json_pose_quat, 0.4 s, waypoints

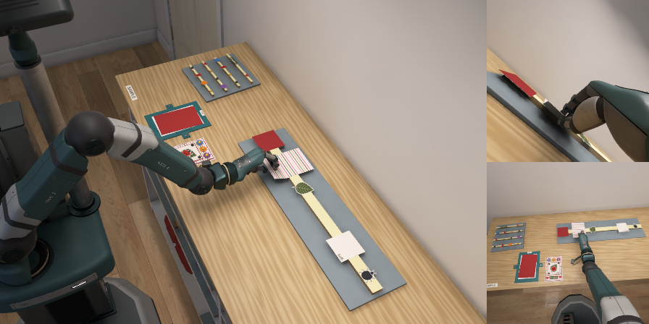R 39 704 38, 0 72 -70, -1 70 72, 0, tips 15 39 124, 21 53 125, 4 53 126. Base. Camera 858 230 1063, -62 29 -73, 42 91 0
{"arm": {"position": [0.039, 0.704, 0.038], "rotation": [0.001, -0.006, 0.921, 0.390], "gripper": 0.000, "thumb": [0.015, 0.039, 0.124], "index": [0.021, 0.053, 0.125], "middle": [0.004, 0.053, 0.126]}, "base": [0.000, 0.000, 0.000]}

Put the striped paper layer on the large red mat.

{"arm": {"position": [0.038, 0.726, 0.098], "rotation": [0.002, -0.004, 0.922, 0.387], "thumb": [0.015, 0.042, 0.123], "index": [0.020, 0.050, 0.124], "middle": [0.004, 0.051, 0.125]}, "base": [0.000, 0.000, -0.001]}
